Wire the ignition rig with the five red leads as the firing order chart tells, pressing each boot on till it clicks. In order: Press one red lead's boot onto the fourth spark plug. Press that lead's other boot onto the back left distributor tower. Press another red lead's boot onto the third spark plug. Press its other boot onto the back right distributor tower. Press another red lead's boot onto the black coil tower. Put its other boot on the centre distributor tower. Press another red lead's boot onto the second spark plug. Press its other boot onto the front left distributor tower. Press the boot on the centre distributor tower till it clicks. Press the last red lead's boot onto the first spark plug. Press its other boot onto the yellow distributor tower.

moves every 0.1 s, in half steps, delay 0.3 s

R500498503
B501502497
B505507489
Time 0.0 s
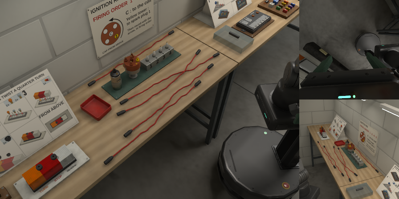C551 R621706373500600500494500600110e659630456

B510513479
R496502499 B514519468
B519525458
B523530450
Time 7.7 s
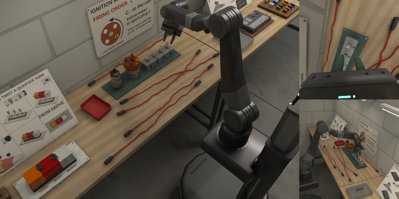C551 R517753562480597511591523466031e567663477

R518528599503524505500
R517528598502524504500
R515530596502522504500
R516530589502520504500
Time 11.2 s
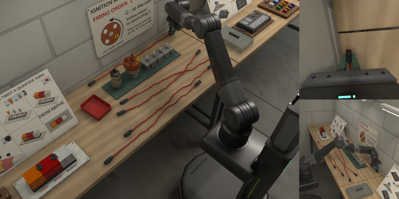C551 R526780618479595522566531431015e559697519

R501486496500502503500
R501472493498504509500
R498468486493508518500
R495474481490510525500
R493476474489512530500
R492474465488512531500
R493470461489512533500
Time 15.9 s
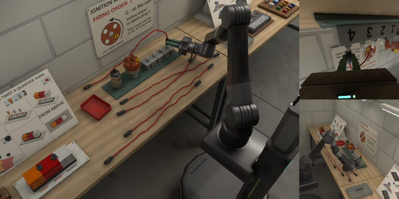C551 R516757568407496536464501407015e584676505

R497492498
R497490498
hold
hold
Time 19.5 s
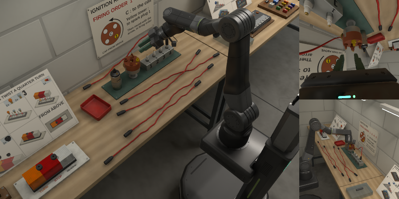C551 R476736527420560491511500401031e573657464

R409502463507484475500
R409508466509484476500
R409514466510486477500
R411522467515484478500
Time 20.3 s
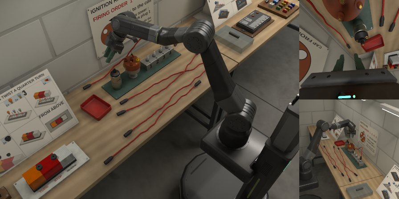C551 R435739511452587486536504407031e541671466

R442574480519480495500
R456578485517482501500
R467574489513484503500
R478558495509490502500
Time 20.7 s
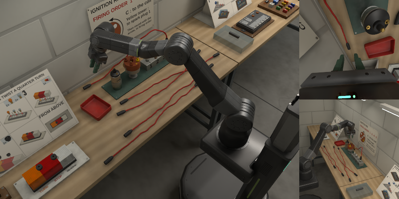C551 R418752505463593493550514414031e523684464

R488540498506494502500
R497518500
hold
R503496500500500500500
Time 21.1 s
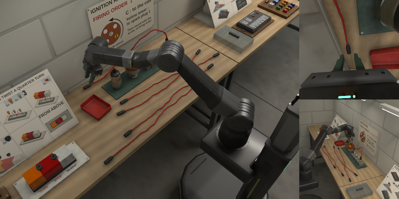C551 R411767503463593498558521422031e514693463

hold
R503500500
R499514502500496500500
R493528502500494500500
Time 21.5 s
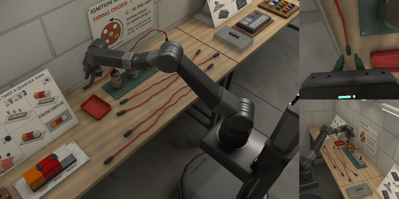C551 R411768503463593498559522423031e514693463

R489536501500496500500
R489536501500496500500
R490532500
R493522499
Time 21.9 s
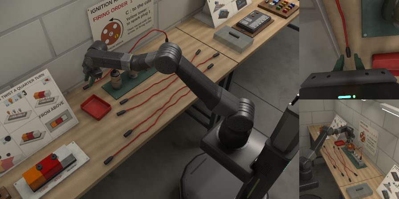C551 R409773503463593497561522424031e512696464

R498510499
hold
R503498500500500503469
hold
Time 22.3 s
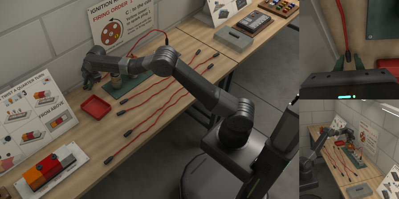C551 R407780503463593497563522425031e509701464

R503500500500500500500
hold
hold
hold
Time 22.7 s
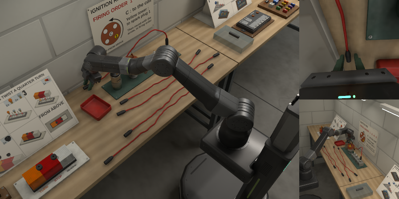C551 R407780503462593497562523425031e509700464

hold
R503498500
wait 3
R504484501504500498500
R507470501508498496500
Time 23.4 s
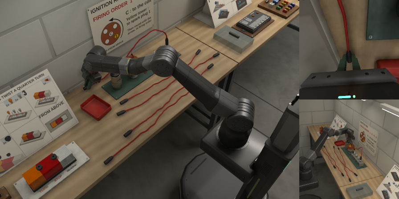C551 R407780503463593497562522425015e509700464

R509462502518492494500
R512464502527488488500
R514462501531488486500
R520458503533488488500
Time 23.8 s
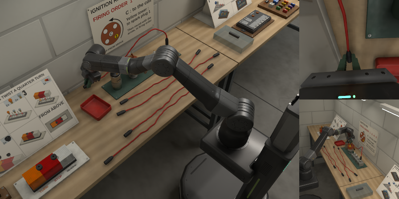C551 R407776503465593500564525427015e509699463

R527454508533486488500
R533452511533486488500
R540450514531486486500
R546448516531486486500
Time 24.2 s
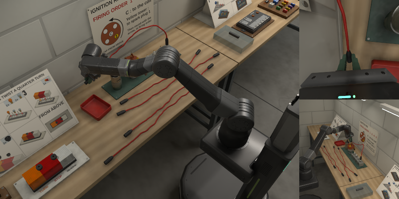C551 R411767504472594520573534441015e510696458

R551448523533486488500
R555450524533486488500
R561452523531486486500
R564454525531486486500
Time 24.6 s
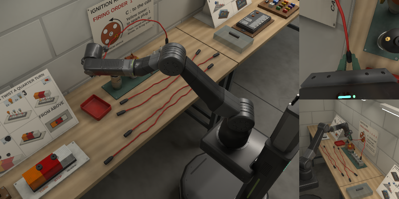C551 R419757508478589540583539459015e516688453

R566456527531484486500
R567460525531484486500
R567464522530484488500
R563468520530484488500
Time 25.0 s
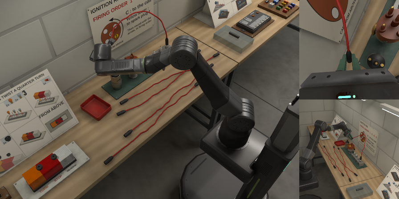C551 R431748513481580556589538476015e526678451

R560472517531486486500
R557478515530486485500
R551482513530484485500
R544486509530484485500
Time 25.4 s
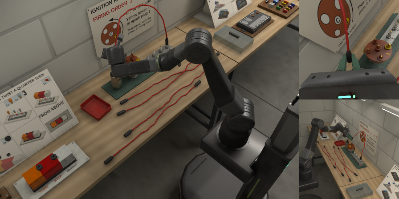C551 R446739518479565573595531499015e538669450

R536492506530484485500
R529496505530484485500
R522500505528486487500
R515502504526486487500
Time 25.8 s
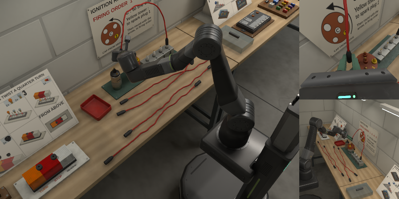C551 R456736521476549584597518517015e546664449

R508504503519490489500
R503504502512494494500
R502502501507496498500
hold
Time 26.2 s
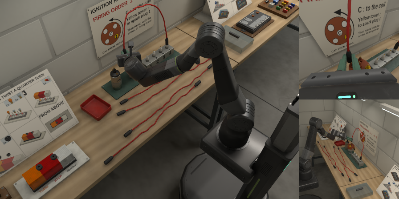C551 R460736522471536589596505529015e549663451

hold
hold
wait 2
R503498502
R505498504
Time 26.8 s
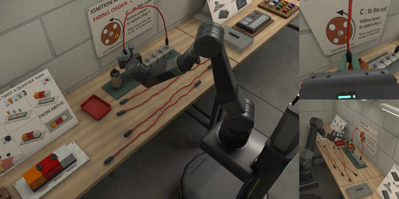C551 R460737522469531590595500532015e548664452

hold
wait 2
R505500504504500501500
R505504507506500502500
R503508505
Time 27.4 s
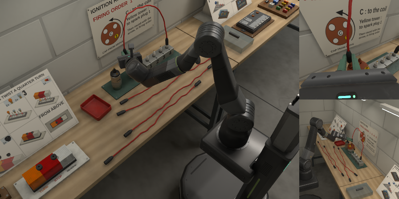C551 R460737523469531590595500532015e548664452

R503510502
R503516500
R503522500
R503526500
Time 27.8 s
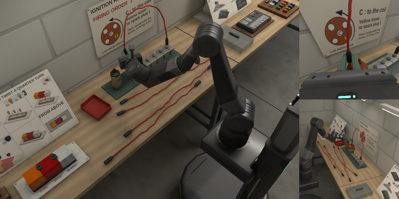C551 R461738523469528591595500532015e547665453

R502530501
R505536504
R505540504
R503540505
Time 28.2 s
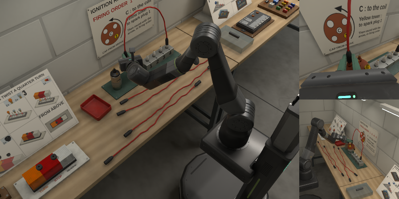C551 R460742523469528591595501532015e545666454

R503532505
R503522505
R503510505
R503502505
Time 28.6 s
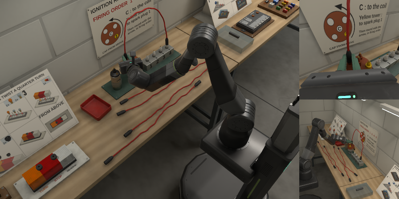C551 R461744523468524592594501533015e542667455

R505494504
hold
hold
hold
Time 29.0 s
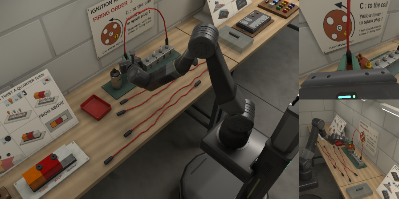C551 R460744523468527591595500533015e544667454

hold
hold
R505494504500502500510
hold
hold
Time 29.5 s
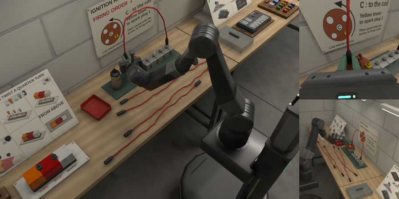C551 R460744523469529591595500533015e544666454

hold
hold
hold
R508492493
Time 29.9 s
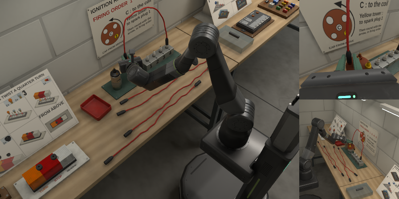C551 R461744523469529591595500532025e544666454

R514484476501500498500
R517480465501494493500
R516480470498488483500
R514482483496482473500
R515484494495478471500
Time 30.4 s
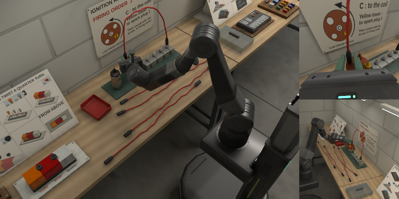C551 R461743521469529591595500532025e545665453

R521482499495476471513
R526480503495478471500
R531480506495478471500
R534484509495476471500
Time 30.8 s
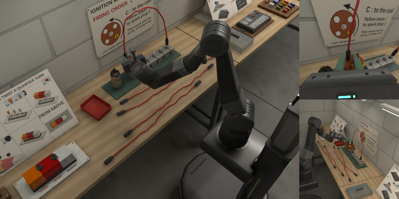C551 R464739517463537585588484545025e554661450

R540486514495478471500
R543490519496478469500
R548496523496476469500
R554502525496476469500
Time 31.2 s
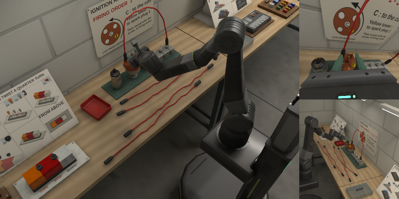C551 R470735518458549577573468560038e566657448

R558506526496478469500
R562512529496478469500
R565518531496476469500
R568522534496476469500
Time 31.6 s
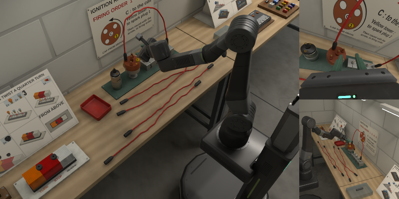C551 R481734523458561568552455573038e575654447

R571526536496478469500
R574530536496476469500
R574532536495476471500
R575534537495476471500
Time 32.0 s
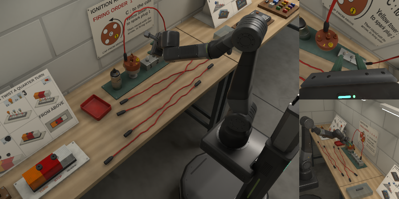C551 R495738530462572558527448581038e581654446

R575536537496476469500
R575536537496476469500
R575534537496476469500
R574534539496476469500
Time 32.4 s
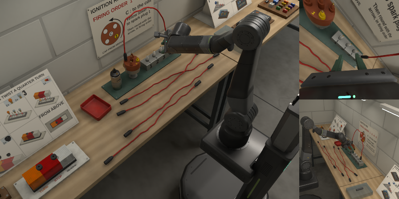C551 R511745539469581549500448585038e582654449

R573534537495476471500
R569530535495476471500
R568528534496476469500
R566528532495476471500
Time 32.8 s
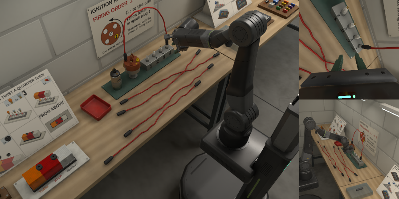C551 R528753548480588542472454584038e580655455

R563524533495476471500
R559522532495476471500
R556520529495476471500
R552518528497476472500
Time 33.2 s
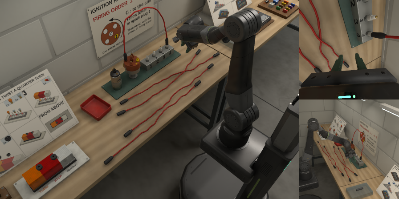C551 R541759555491593537450464579038e578656463

R547516525497478472500
R538516520496478473500
R527514514496482476500
R517510508497488482500
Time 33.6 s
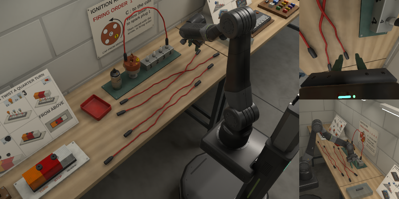C551 R555765563507594532428482567038e576659471

R509506502499492489500
R503502500
hold
hold
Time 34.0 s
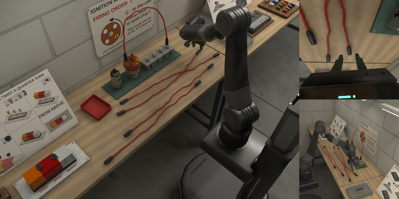C551 R562769567519593531418499557038e573662477

hold
hold
R500498497
R498500496
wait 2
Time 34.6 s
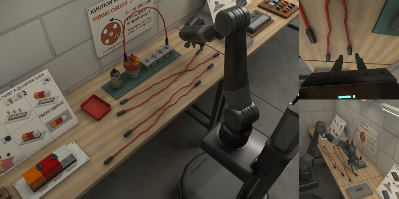C551 R562769567521593531417500555038e573662477

hold
R502514501500498500500
R502528504
R505538507
R507538508
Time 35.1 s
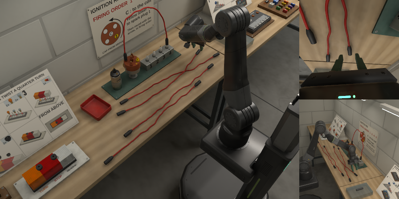C551 R562769566521593531417500555038e573662477

R505532507
R503524505
R503512502
hold
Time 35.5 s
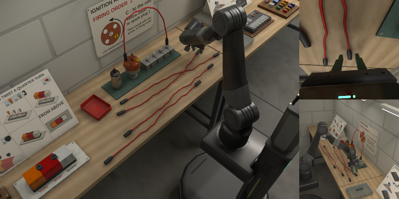C551 R562777568521593531416500555038e571664482

hold
R501496498500498500462
hold
hold
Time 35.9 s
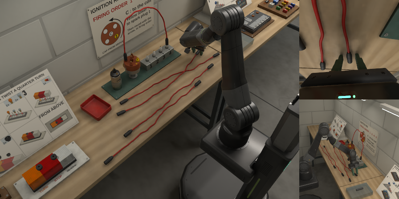C551 R563780569521593531416500555038e570666485

hold
hold
hold
hold
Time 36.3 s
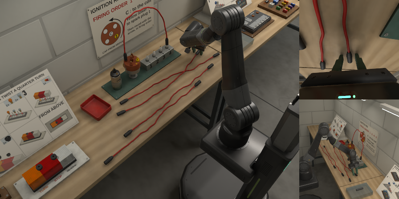C551 R563780569520593531416500554025e570666484

hold
R498486496499502504500
R495474493497506508500
R492474491493512515500
R486480492491516524500
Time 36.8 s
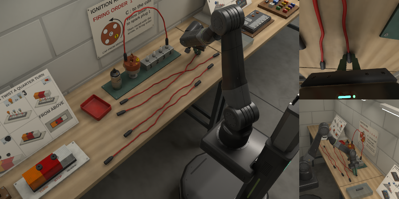C551 R563780569520593531416500554015e570666484

R477482490489516527500
R472482488488518528500
R466482485486518530500
R461482484486518530500
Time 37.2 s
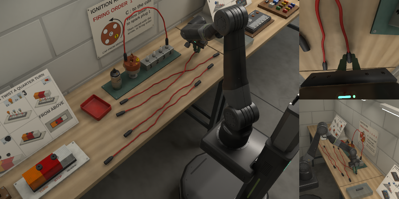C551 R561775568512596526421493561015e573664482

R458480485488518528500
R457478484488518528500
R455478482489518530500
R452478483488518531500
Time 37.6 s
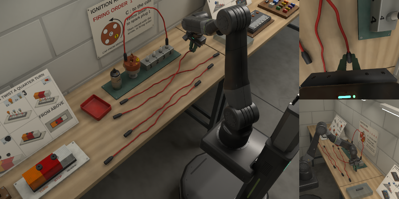C551 R552771565490598515435483574015e575663481

R452476483486518530500
R452474483488518528500
R451474481489518530500
R451474481488518531500
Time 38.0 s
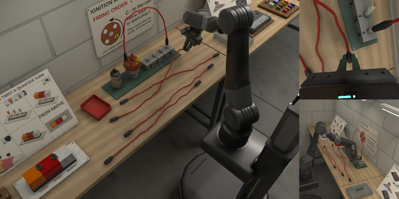C551 R542767562470595508450477584015e577662479

R454472484486518530500
R454472487488518528500
R454474487489518530500
R456474488488518531500
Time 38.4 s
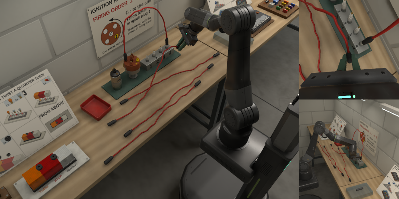C551 R531761558450587505468476592015e578661478

R459474490488516531500
R461474494489516530500
R463476499489518530500
R464480500489518530500
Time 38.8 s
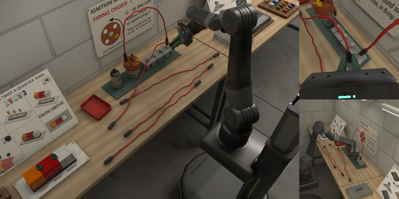C551 R521756556433574506487480597015e579660476

R468484505489518530500
R473486509489518530500
R478492511489516530500
R483496512492514527500
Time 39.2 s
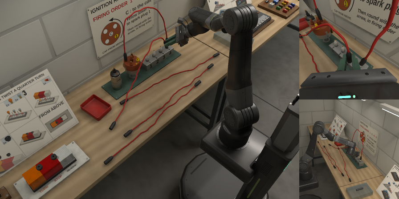C551 R512751556419558510504488599015e580660477

R490498510492512519500
R496500505494508513500
hold
hold
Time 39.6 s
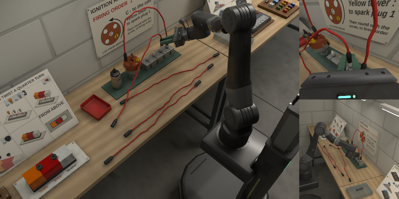C551 R507750559410541517517497598015e580662481

R500498497
hold
hold
hold
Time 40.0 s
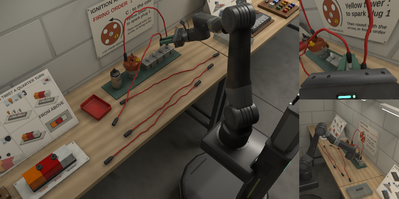C551 R507750559409538518520500598015e580663483

R500498497
R498498496
hold
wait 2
R500504497
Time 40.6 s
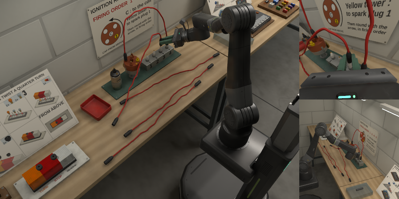C551 R507750559409538518520500598015e580663483

R500510497
R500516497
R501520498
R501526498
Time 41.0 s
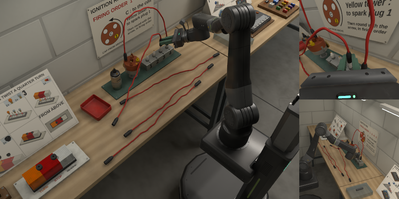C551 R507751559409538518520500598015e580663483

R500528497
R504534495
R502542497
R502542497
